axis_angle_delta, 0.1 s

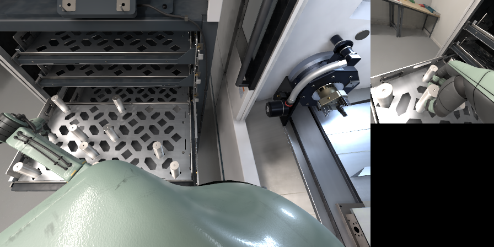R -120 704 161, -15 -4 -99, 26 96 -8, 29, tips 19 33 148, 30 81 150, 7 81 150, -13 52 67. Base. Head 45 57. Camera 79 52 811, 38 38 -84, 71 -71 0

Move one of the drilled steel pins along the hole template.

position: 0.0 0.3 0.0; rotation: 0.08 -1.00 0.00 1.2; gripper: 1.5; thumb: 0.2 2.5 -0.8; index: -0.2 -1.2 -0.3; middle: 0.0 -1.3 -0.5; ring: 0.0 -0.1 0.0
base: 0.0 0.0 0.0
